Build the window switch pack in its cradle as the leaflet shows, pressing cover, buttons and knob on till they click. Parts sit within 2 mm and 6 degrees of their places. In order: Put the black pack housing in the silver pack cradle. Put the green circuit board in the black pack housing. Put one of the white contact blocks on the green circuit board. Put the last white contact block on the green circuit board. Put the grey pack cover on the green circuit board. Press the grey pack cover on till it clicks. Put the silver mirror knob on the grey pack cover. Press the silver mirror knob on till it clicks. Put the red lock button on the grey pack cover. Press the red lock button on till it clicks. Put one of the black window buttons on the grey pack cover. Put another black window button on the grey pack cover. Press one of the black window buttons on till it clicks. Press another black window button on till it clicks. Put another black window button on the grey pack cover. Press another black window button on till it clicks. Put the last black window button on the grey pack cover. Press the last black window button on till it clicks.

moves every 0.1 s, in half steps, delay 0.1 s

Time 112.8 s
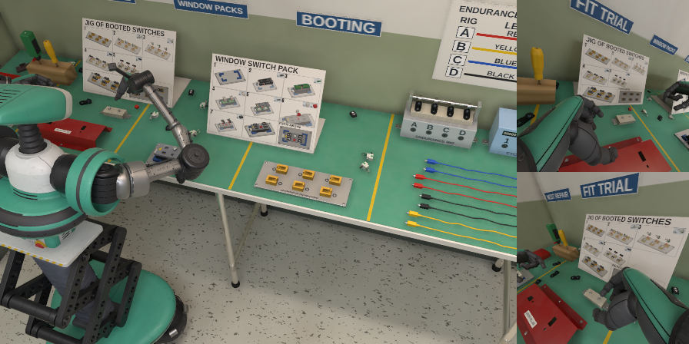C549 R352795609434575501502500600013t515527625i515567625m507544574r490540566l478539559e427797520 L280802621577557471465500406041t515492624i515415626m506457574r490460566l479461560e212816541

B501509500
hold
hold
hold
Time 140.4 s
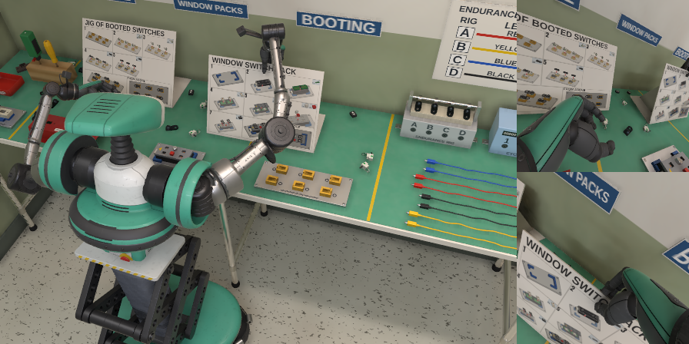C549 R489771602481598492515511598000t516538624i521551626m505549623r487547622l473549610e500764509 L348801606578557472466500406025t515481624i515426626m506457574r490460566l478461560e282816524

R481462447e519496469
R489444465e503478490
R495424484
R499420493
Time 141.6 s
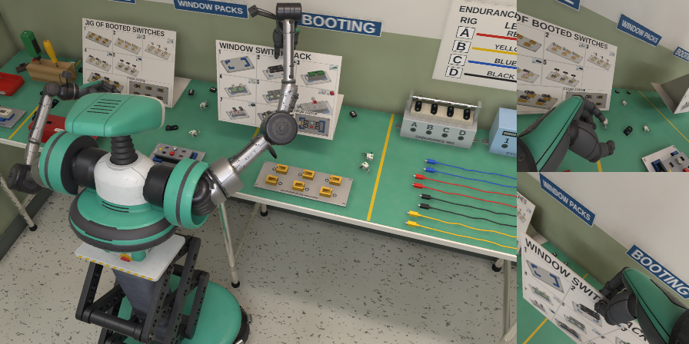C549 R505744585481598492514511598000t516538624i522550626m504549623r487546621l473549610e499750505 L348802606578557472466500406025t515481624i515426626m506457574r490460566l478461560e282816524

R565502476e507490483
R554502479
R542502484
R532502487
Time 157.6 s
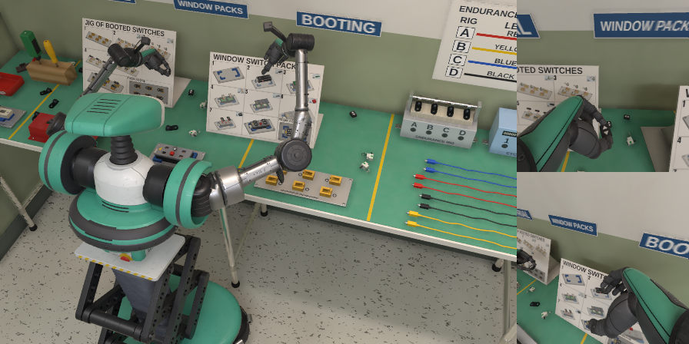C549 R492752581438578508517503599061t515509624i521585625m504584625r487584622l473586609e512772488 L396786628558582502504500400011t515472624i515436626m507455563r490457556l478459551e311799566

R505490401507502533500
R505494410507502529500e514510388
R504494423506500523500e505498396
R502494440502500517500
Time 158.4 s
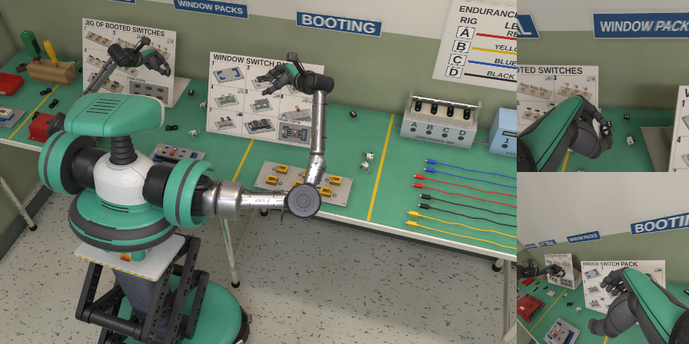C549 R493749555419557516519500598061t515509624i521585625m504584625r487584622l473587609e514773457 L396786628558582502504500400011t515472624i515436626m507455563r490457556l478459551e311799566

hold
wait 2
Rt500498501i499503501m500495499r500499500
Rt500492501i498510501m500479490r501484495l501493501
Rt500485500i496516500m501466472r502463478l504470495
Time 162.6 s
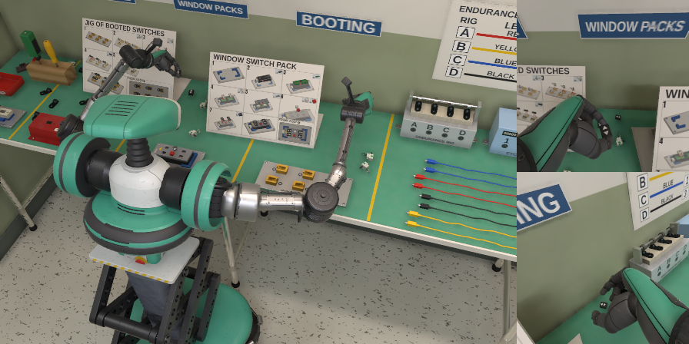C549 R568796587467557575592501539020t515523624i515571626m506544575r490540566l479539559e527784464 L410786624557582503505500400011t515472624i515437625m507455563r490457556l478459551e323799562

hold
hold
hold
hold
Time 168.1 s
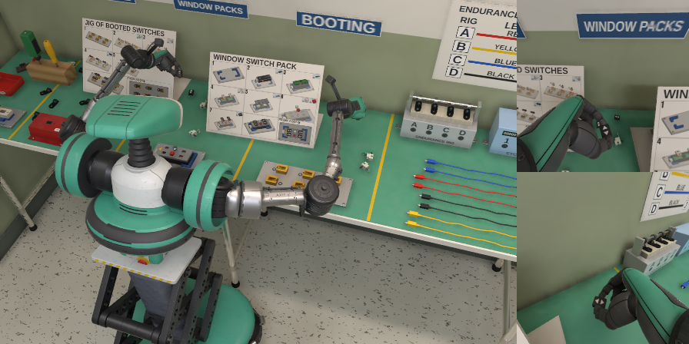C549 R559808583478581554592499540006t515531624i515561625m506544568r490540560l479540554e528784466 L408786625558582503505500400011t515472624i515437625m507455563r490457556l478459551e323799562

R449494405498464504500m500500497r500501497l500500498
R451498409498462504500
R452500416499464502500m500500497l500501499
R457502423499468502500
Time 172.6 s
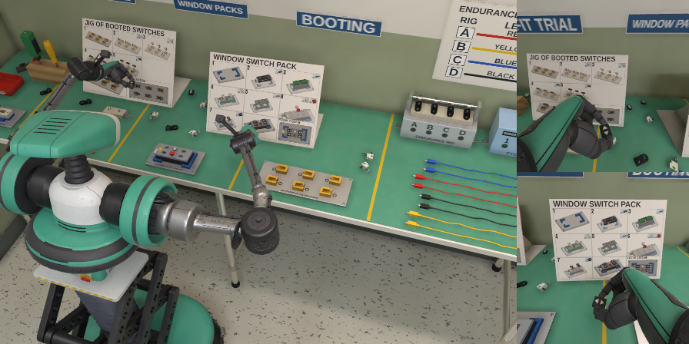C549 R457807553453582532556500583007t515531624i515561625m507545563r490542556l478542551e486772435 L365786612557582504507500400011t515472624i515437625m507455563r490457556l478459551e281798548

R391498526500486500500t500513496r500501500
R391498526500486500500
R391500526500484500500e498550585
R392502524500484500500
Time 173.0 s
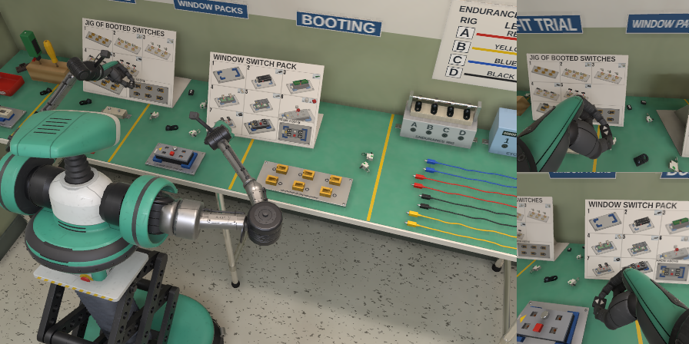C549 R435807558449582527548500588007t515531624i515561625m507545563r490543556l478542550e487784451 L365786612557582504507500400011t515472624i515437625m507455563r490457556l478459551e281798548

R392504524500484500500
R394510525500486500500
R404512524500488500500
R415518519500490500500
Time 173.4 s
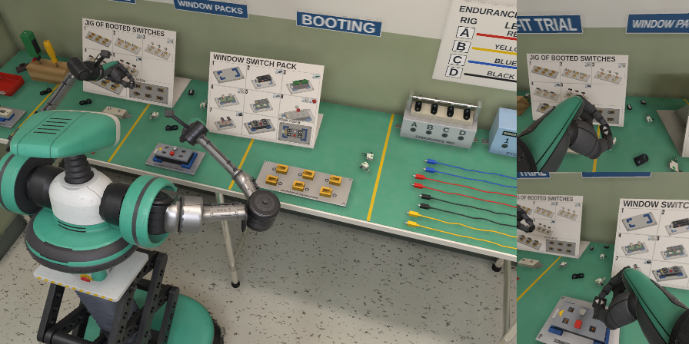C549 R412809563447582521538500593007t514531624i515561625m507545563r490543556l478542550e482793470 L365786612557582504507500400011t515472624i515437625m507455563r490457556l478459551e281798548

R439524513
R457528509502498501500
R478526502e493510510
R493520501
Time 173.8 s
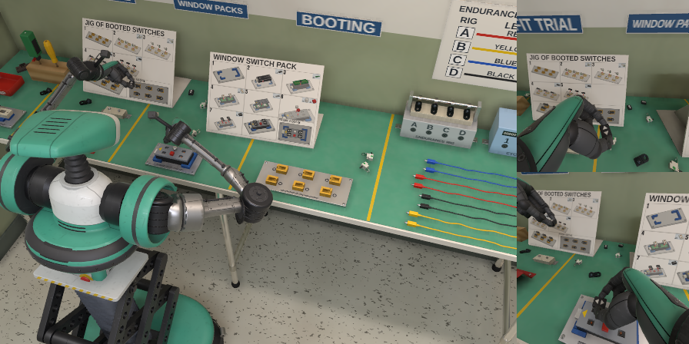C549 R400814566446582519534501594007t514531624i515561625m507545563r490543556l478542550e478798477 L365786612557582504507500400011t515472624i515437625m507455563r490457556l478459551e281799548

R500514500
R500510500
hold
R503502499
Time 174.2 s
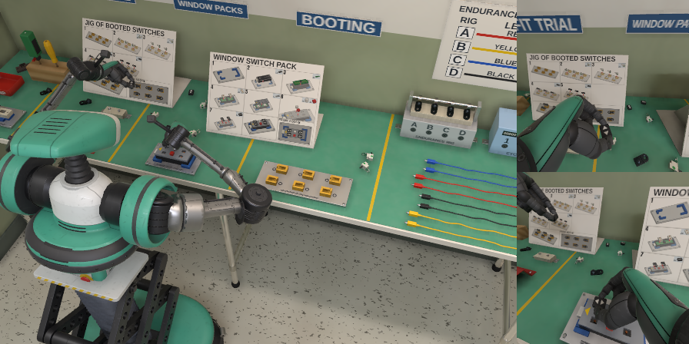C549 R400817566446582520534500594007t514531624i515561625m507545563r490543556l478542550e478799476 L365786612557582504506500400011t515472624i515437625m507455563r490457556l478459551e281799548

hold
hold
Rt502513496
hold
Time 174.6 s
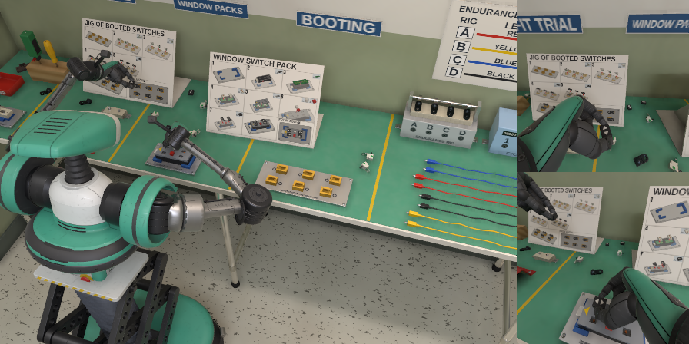C549 R400817566446582520534500594007t515531624i515561625m507545563r490543556l478542550e478799476 L365786612557582504506500400011t515472624i515437625m507455563r490457556l478459551e281799548

hold
R493510501500502496500
R487518502500504496500
R488518501
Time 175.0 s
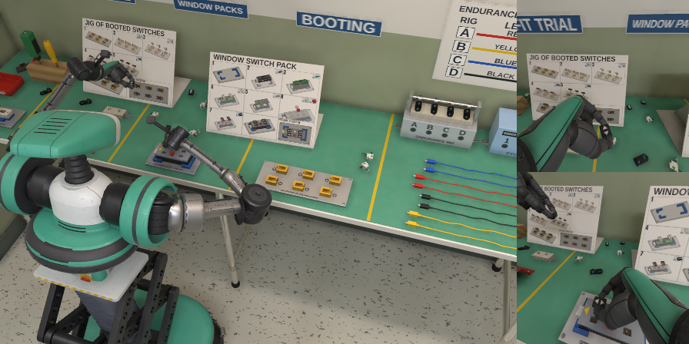C549 R399819566447583520536500593007t515531624i515561625m507545563r490543556l478542550e477800478 L365786612557582504506500400011t515472624i515437625m507455563r490457556l478459551e281799548

R497512501501502498500
R501508498
hold
R500502500
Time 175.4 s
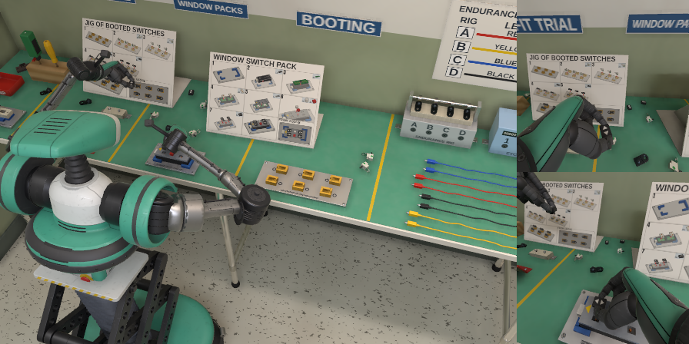C549 R399821566448583521536499593007t515531624i515561625m507545563r490543556l478542550e477801477 L365786612557582504506500400011t515472624i515437625m507455563r490457556l478459551e281799548

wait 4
R498500499
hold
R499504502
R501504503
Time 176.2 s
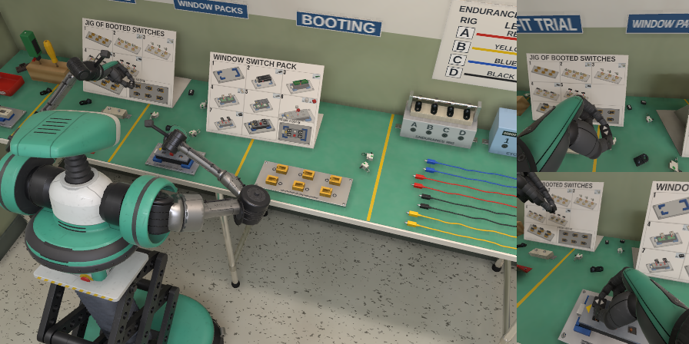C549 R399822567448583521536499593007t515531624i515561625m507545563r490543556l478542550e477801478 L365786612557582504506500400011t515472624i515437625m507455563r490457556l478459551e281799548

R501506503
R500506500
R500508500
R500506500
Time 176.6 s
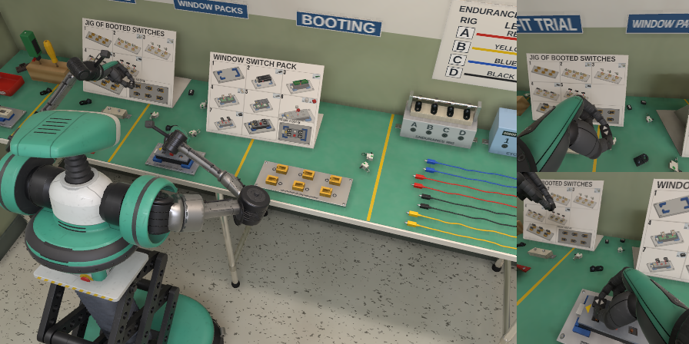C549 R399823567448583521536499593007t515531624i516561625m507545563r490543556l478542550e477802477 L365786612557582504506500400011t515472624i515437625m507455563r490457556l478459551e281799548

hold
R498506499
hold
hold
R498504499t500507498i501493498
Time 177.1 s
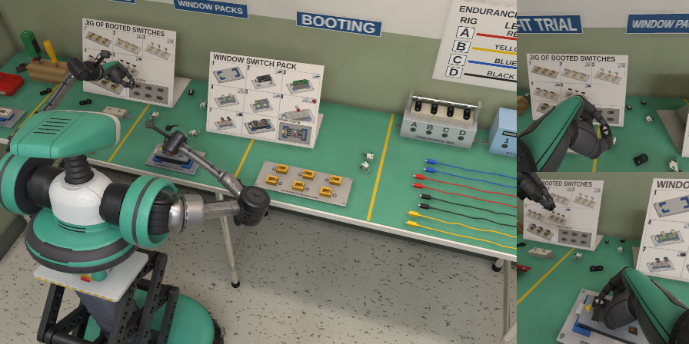C549 R399823567448583521536499593007t516531624i515561625m507545563r490543556l478542550e477802477 L365786612557582504506500400011t515472624i515437625m507455563r490457556l478459551e281799548

R498502499t499500500i500499500
R500500500t500499500i500501500
R500498500t500498500i500501500
R500492500t500498500i500502500
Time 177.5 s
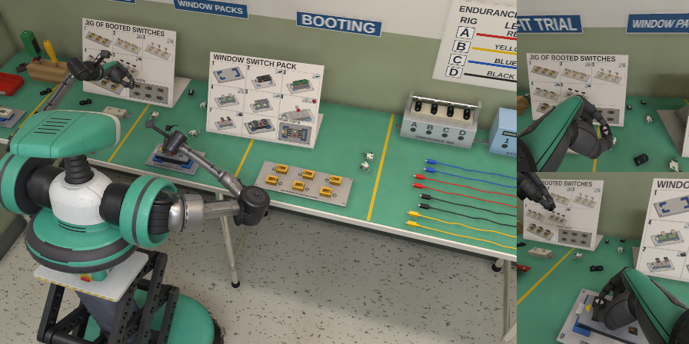C549 R399823567448583521536499593010t516529624i515563625m507545563r490543556l478542550e477802477 L365786612557582504506500400011t515472624i515437625m507455563r490457556l478459551e281799548

R498484499t500497500i500502500
R498478499496500503500t500496500i500503500
R499476497491500504500t500498500i500504500m500498503r500498503l500499503
R498482487486500506500t500499501i500504500m500499503r500497504
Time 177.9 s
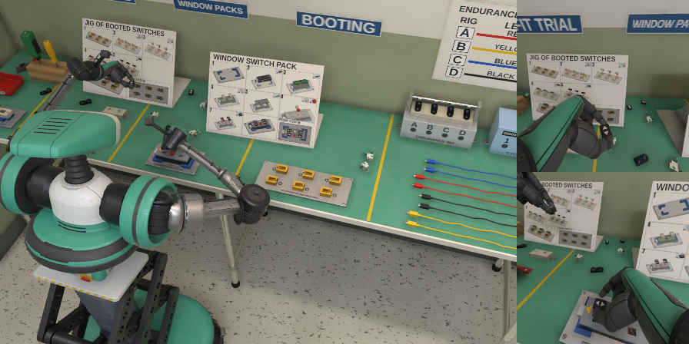C549 R399819567447583519537502593015t515526624i515566625m507545563r490542557l478542551e477800479 L365786612557582504506500400011t515472624i515437625m507455563r490457556l478459551e281799548

R493490478483500507500m500498508r500498506l501498506
R492498477483500507500t500499500m500499507l500499503
R492502485484498505500m500500506l501498503
R498512492m500501504r500500502l501499503
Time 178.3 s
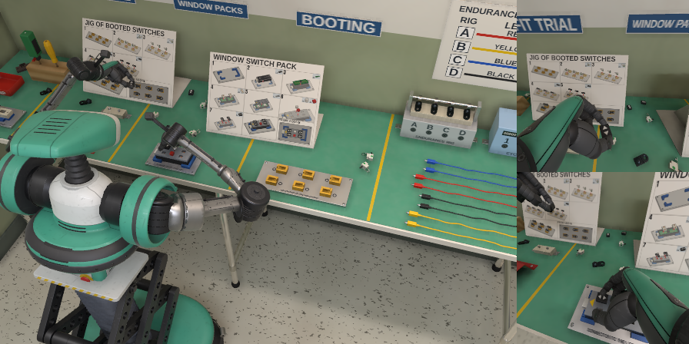C549 R397819562443582509536515592016t515525624i515569626m507543572r490540562l478540556e477799480 L365786612557582504506500400011t515472624i515437625m507455563r490457556l478459551e281799548

R499518497r500500502
R501518498r500500502e503500495
R499520497i499501500r500500502l500500501e502500496
Ri498502500
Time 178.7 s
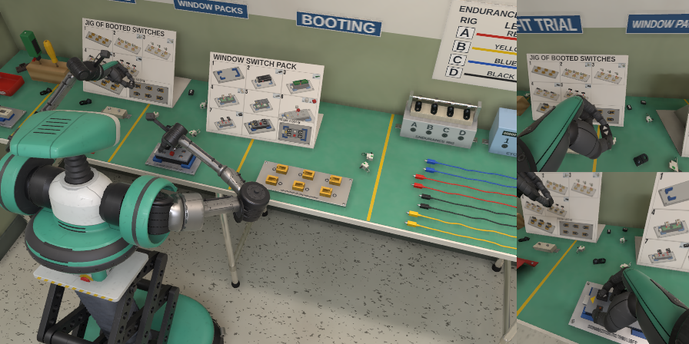C549 R397820562443582509536515592015t515525624i517567625m507544574r490540565l479539559e477799479 L365786612558582504506500400011t515472624i515437625m507455563r490457556l478459551e281799548

R497516496i498503501
R497504496
R499492497i497504501
R499480497
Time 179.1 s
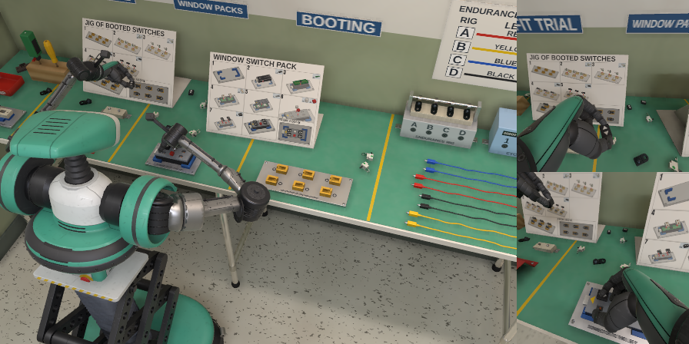C549 R397819562443582508535516592016t515525624i515569626m507544574r490540566l479539559e477799480 L365786612557582504507500400011t515472624i515437625m507455563r490457556l478459551e281799548

R501468498 L502498496500502500500
R505452498i500499500 L504504480500512500500
R516440499503502504500i501499500 L507510461500522500500
R544436498511502510500 L507514452500530500500
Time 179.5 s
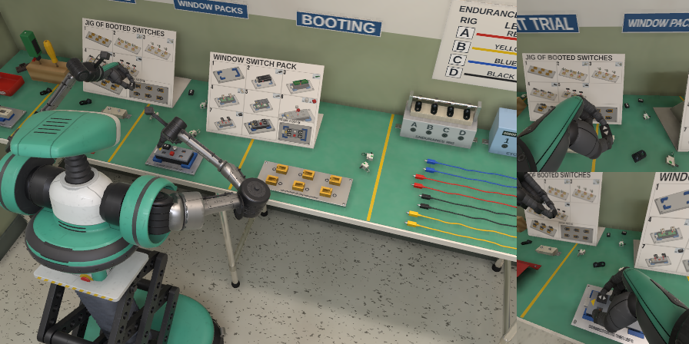C549 R398810562442581508536516592017t515525624i515569626m507544574r490540566l479539559e478796481 L366787608558582499499500400011t515472624i515437625m507455563r490457556l478459551e280800547

R573440495517502518500 L510514451500536500500
R596460494522502523500e544468383 L511512454501538498500
R604478492524502527500 L512510456501540498500
R601494493523502526500 L508512459500540500500
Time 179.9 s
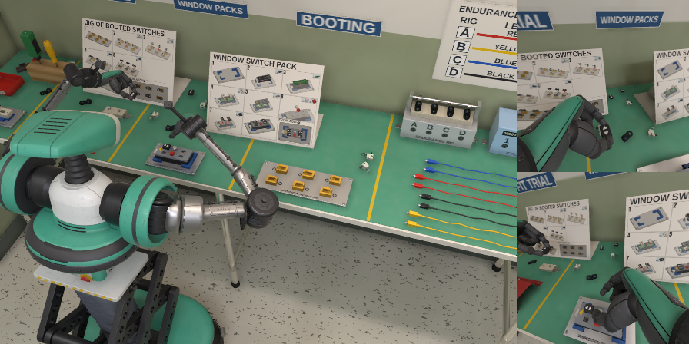C549 R416801561431570521535507593017t515525624i515569626m507544574r490540566l479539559e485790460 L368790598556582485473501404011t515472624i515437625m507455563r490457556l478459551e277802544

R593502495520502522500 L509512462500538500500
R578504498517502516500 L508512464498538499500
R562504499511502510500 L510510464498538499500
R535504498505502507500 L509510466500538500500
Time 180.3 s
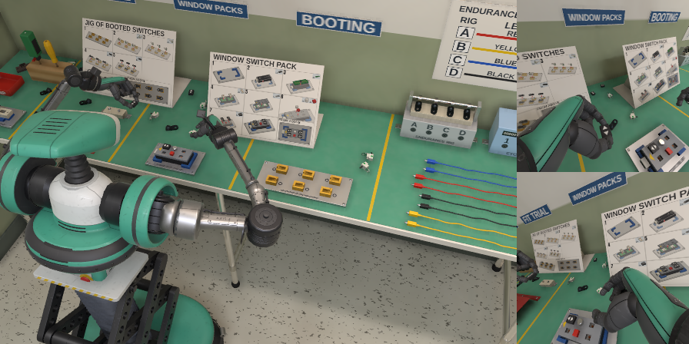C549 R432801561424559529536500593017t515525624i515569626m507544574r490540566l479539559e487782444 L370792589549582470447500415011t515472624i515437625m507455563r490457556l478459551e277804543

L509510466500538500500
R500500500500500500500 L510510464500540500500
L510510464500540500500
R500500500 L509510466500538500500
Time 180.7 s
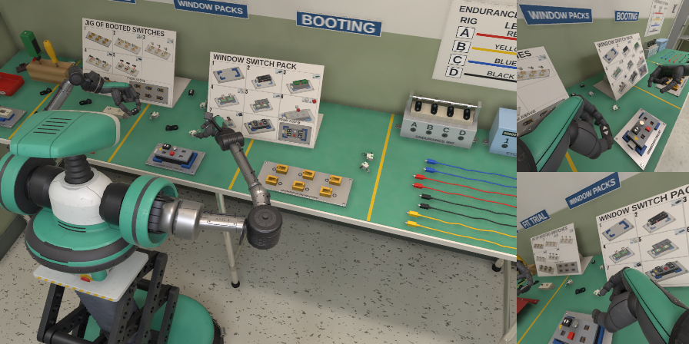C549 R433801561424557530536500593017t515525624i515569626m507544574r490540566l479539559e487781443 L371795582539582458426501433011t515472624i515437625m507455563r490457556l478459551e280805544

L510508464500538500500
L510508464500538500500
L510510464500538500500
L511510463498538499500
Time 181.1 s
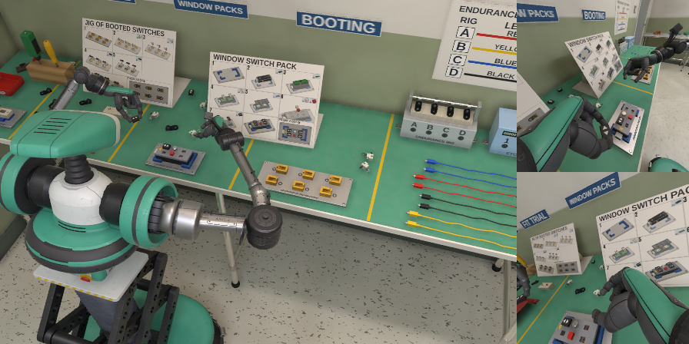C549 R434801561424557530536500593017t515525624i515569626m507544574r490540566l479539559e487781443 L373797574526582449410501456011t515472624i515437625m507455563r490457556l478459551e285806545

L511510463498538499500
L511510463500536500500
L512510465500532500500
L509508471500526500500
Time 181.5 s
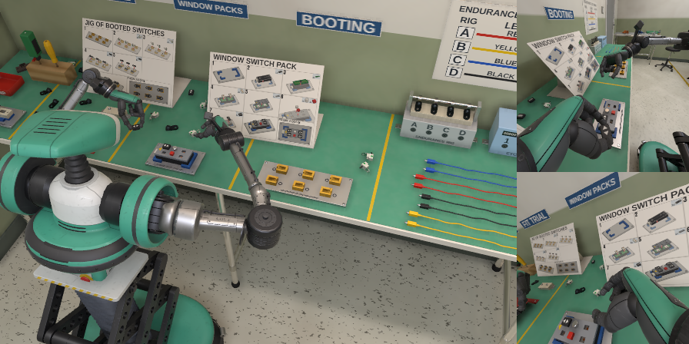C549 R434801561424557530536500593017t515525624i515569626m507544574r490540566l479539559e487781443 L375799566512582444402501480011t515472624i515437625m507455563r490457556l478459551e290807547

L507506474500520500500
L504502484500512500500
L501500494
hold
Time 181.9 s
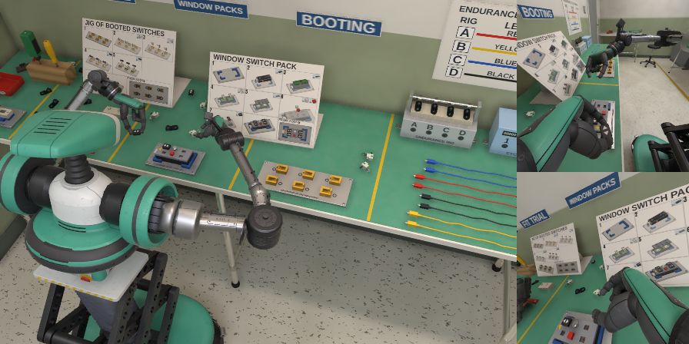C549 R434801561424557530536500593017t515525624i515569626m507544574r490540566l479539559e487781443 L375800563506582443401501490011t515472624i515437625m507455563r490457556l478459551e292807547

hold
L518508496501510503500
L538518493501522503500
L552524491502530501500
L552526491502534501500
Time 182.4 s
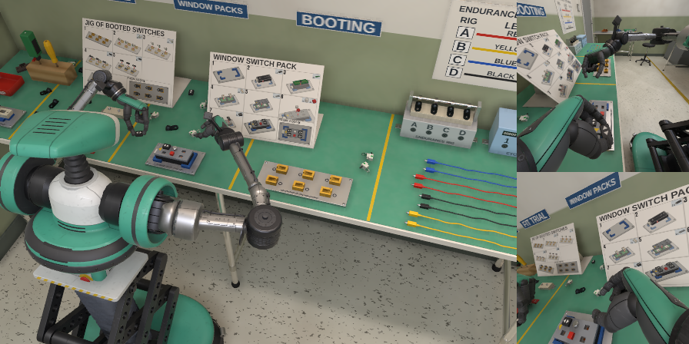C549 R433801561424557530536500593017t515525624i515569626m507544574r490540566l479539559e487781443 L380802562500582443400499500011t515472624i515437625m507455563r490457556l478459551e300807549

L550528490502536501500
L546532490502536501500
L541538490503532499500e550482508
L536542492503526499500e535480507
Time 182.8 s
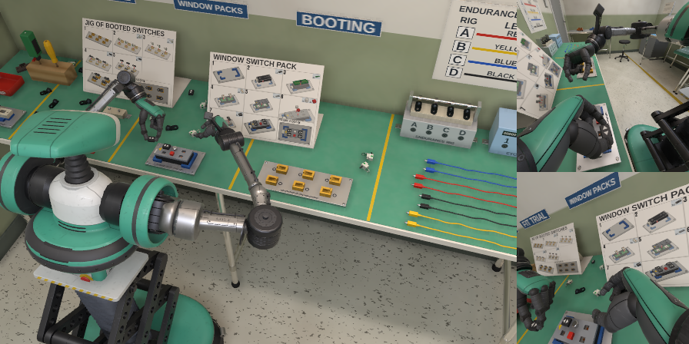C549 R434801561424557530536500593017t515525624i515569626m507544574r490540566l479539559e487781443 L390809560485582445403499525011t515472624i515437625m507455563r490457556l478459551e314804551

L524544497503516499500e521490502
L513542498e511506497
L505536498500502500500e500512496
L501524498e497510496
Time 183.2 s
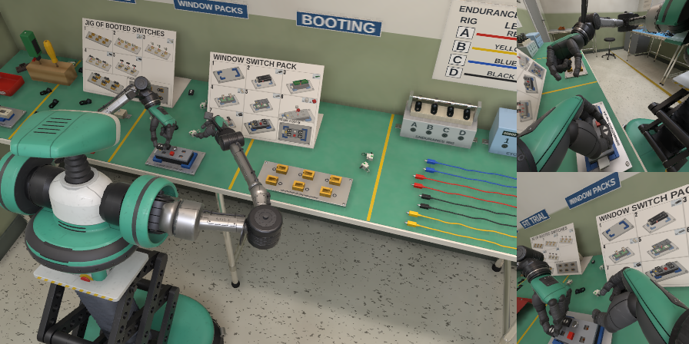C549 R434801561424557530536500593017t515525624i515569626m507544574r490540566l479539559e487782443 L394818560479583448406499535011t515472624i515437625m507455563r490457556l478459551e317804551

L500514500
L500508500
L500506500
hold
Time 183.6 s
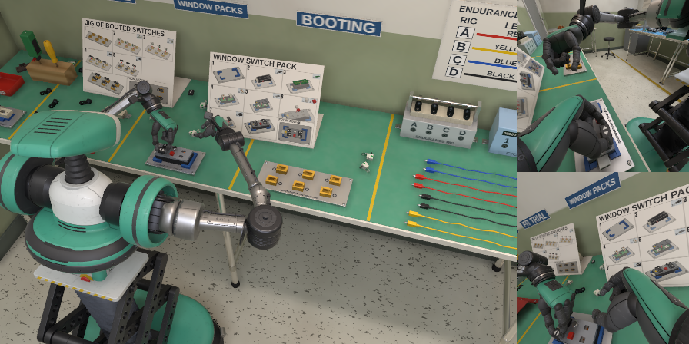C549 R434801561424557530536500593017t515525624i515569626m507544574r490540566l479539559e487781443 L394821560479583448406499535011t515472624i515437625m507455563r490457556l478459551e317804551

hold
hold
hold
L499500506501496498500
L499500511501492498500
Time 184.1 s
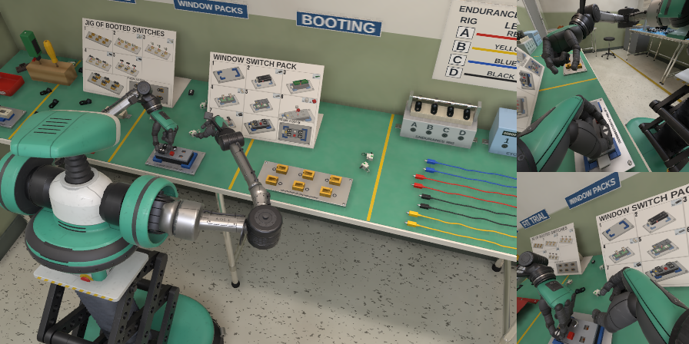C549 R434801561424557530536500593017t515525624i515569626m507544574r490540566l479539559e487782443 L394821560480583448406499535011t515472624i515437625m507455563r490457556l478459551e316805551

L500500509
hold
hold
hold
hold
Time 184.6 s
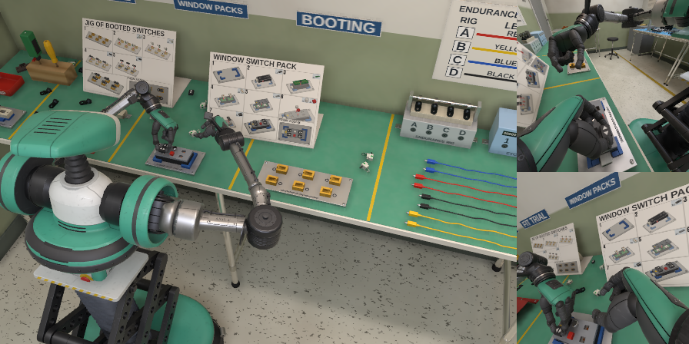C549 R434801561424557530536500593017t515525624i515569626m507544574r490540566l479539559e487782443 L394822562482583448405499532011t515472624i515437625m507455563r490457556l478459551e316805551

hold
hold
L500500500
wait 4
L501500498
L501502498
L501504498
L501504498
L501506498
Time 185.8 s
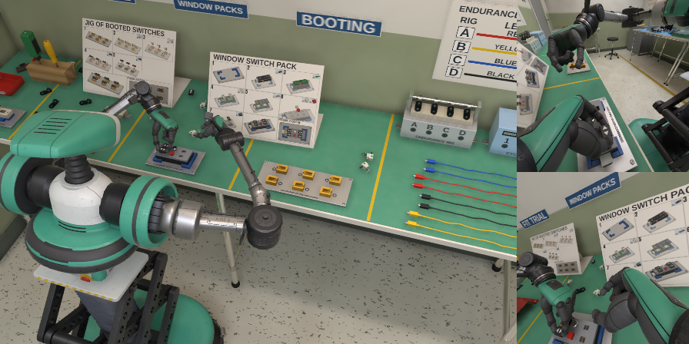C549 R434801561424557530536500593017t515525624i515569626m507544574r490540566l479539559e487782443 L395822561482583448405499532011t515472624i515437625m507455563r490457556l478459551e316805551

L501506498
L501506498
L500504500t500486497
hold
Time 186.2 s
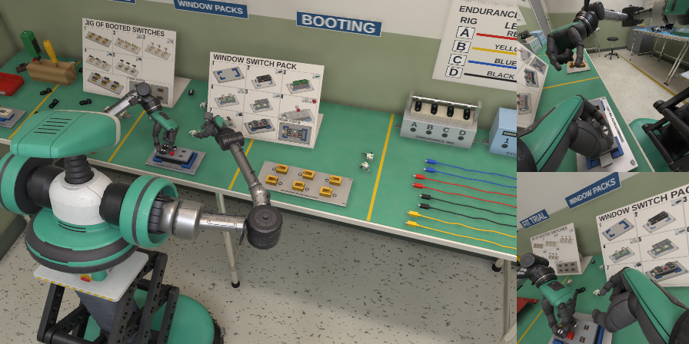C549 R434801561424557530536500593017t515525624i515569626m507544574r490540566l479539559e487781443 L395823561482583448405499532012t516473624i515437625m507455563r490457556l478459551e316805551

hold
Rt500497501i500502500 L497502501t500493498i501508498
Lt500500499i500501500
Rt500498500 L497500501t500501500i500499500
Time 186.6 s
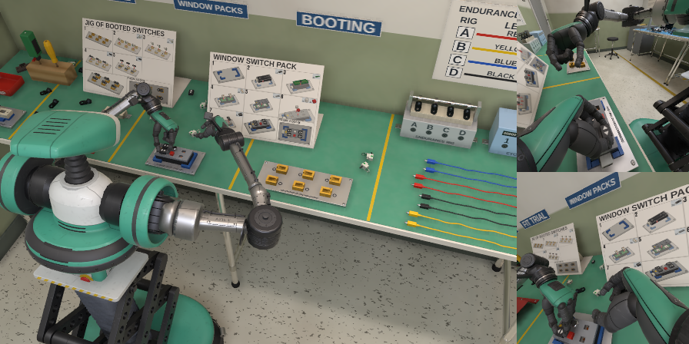C549 R434801561424557530536500593019t515523624i515570626m507544574r490540566l479539559e487782443 L395823561482583448405499532012t516473624i515437625m507455563r490457556l478459551e316805551

L497496501t500501500i500498500
L497492501t500502500i500498500
L498486499t500503500i500498500
L498480499501500503500t500502500i500498500
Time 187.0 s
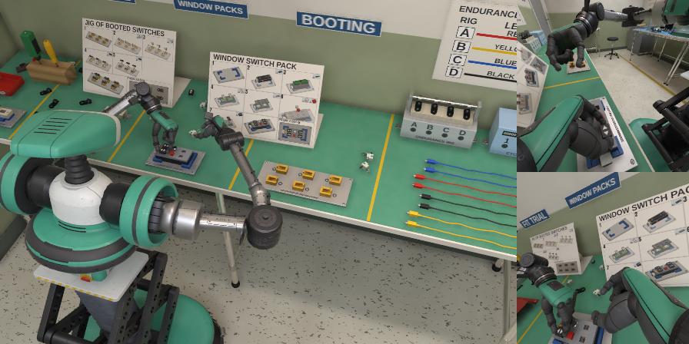C549 R434801561424557530536500593020t515522624i515571626m507544574r490540566l479539559e487782443 L394822561481583448405499532016t516475624i515434626m507455563r490457556l478459551e316805551

L497478501502500508500t501500500
L488482505506500514500t500499500i500498500m500501505r500501502l501502502
L480490508506500519500m500501506r500502506l500502505
L479498509506500519500m500500507r500501504l500501504
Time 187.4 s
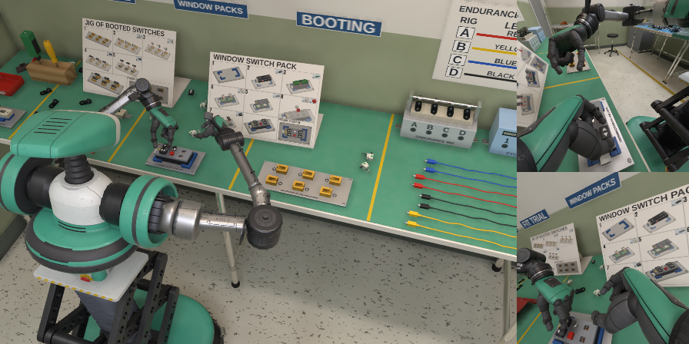C549 R434801561424557530536500593020t515522624i515571626m507544574r490540566l479539559e487782443 L392818562476583450406492532017t516476624i515432626m507456565r490458557l479460552e316801552

L485504508505500516500r500501506l500501503e495480509
L494510503t499500500m500499504r500501505l500500502e492482507
L497518501r500501505e489492503
L498520499r500500502l501500502
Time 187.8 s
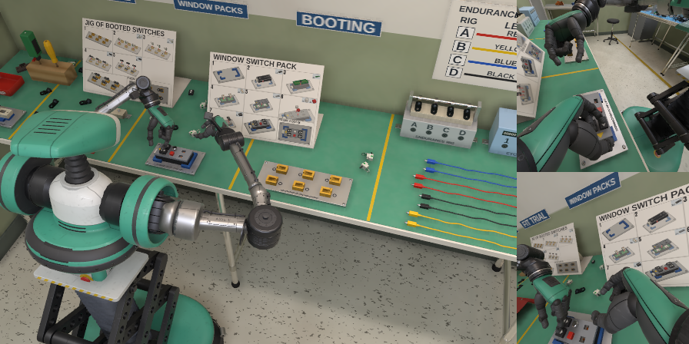C549 R434801561424557530536500593020t515522624i515571626m507544574r490540566l479539559e487781443 L390819563469582452407483531017t515476624i515432625m507456571r490460564l478461556e315798554

L498522499i499498500m499500502r500500501
Ll500500502
L496516500i498496501m500501501l500500502
L493504501i498494501m500501501
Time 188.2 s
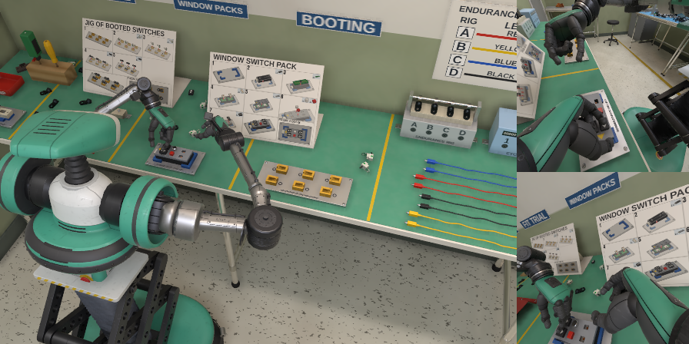C549 R434801560424557530536500593020t515522624i515571626m507544574r490540566l479539559e487782443 L391820563470582452406484531016t515476624i516435624m506456574r490460566l479461558e315798554

L493492501i497493502
L496480500
R500498500499500497500 L498468499i498496501
R499500502497502489500 L495452502500498500500i500501500e496474507
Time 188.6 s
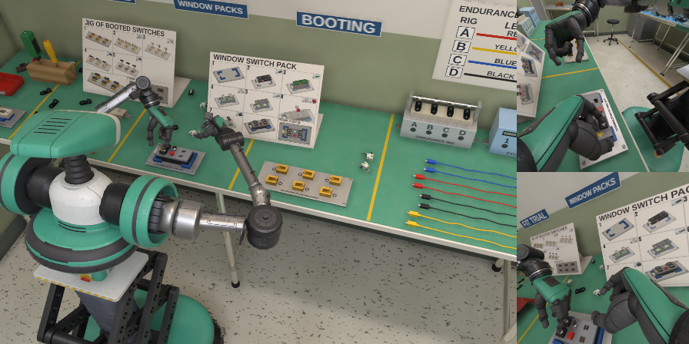C549 R433801561424558530536500593020t515522624i515571626m507544574r490540566l479539559e487782443 L389818563469582452407483531019t515476624i514428626m506457574r490460566l479461560e315797554

R499504506492502480500 L486440504498494499500i501503499e482462513
R499506511488504471500 L474442511491482500500e463470510
R498508512486504466500 L464454517485472499500
R498506512485504465500 L457466520482466495500
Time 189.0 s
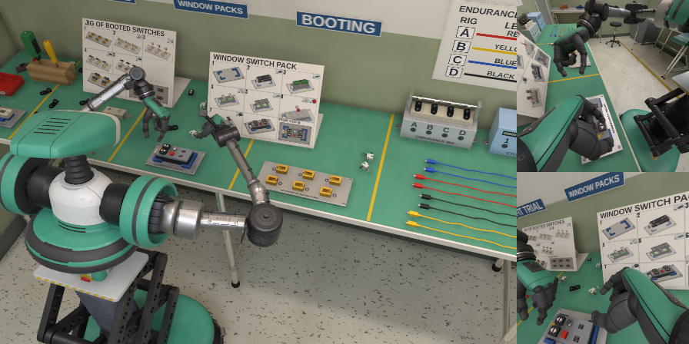C549 R434803562434570527538500592020t515522624i515571626m507544574r490540566l479539559e487785450 L386806564473580446404484524017t515476624i515431625m506457574r490460566l479461560e309792556

R496504512485506465500 L454476519483466493500
R497504510485506465500 L451484519483466493500
R495504509485504465500 L451490519483464493500
R497504510485504465500 L451494519483464493500
